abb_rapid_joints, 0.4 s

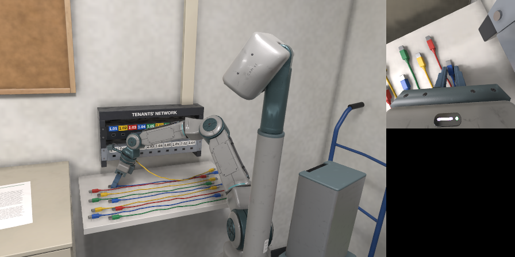R joints 27 56 57 80 -36 46 -26, 712 130 20, 25 35 -90, 81 -58 -1, 18. Torso joints 374. Base. Camera -416 627 660, 74 -61 -30, -62 -78 5
MoveAbsJ [26.7,55.7,56.7,80.1,-35.6,46.0,-25.7], vmax, fine, tool0;
g_MoveTo 17.8;
Set_torso [373.7];
Set_base [0.0,0.0,0.0];

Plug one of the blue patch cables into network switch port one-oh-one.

MoveAbsJ [26.5,56.8,56.7,77.9,-35.5,47.2,-27.1], vmax, fine, tool0;
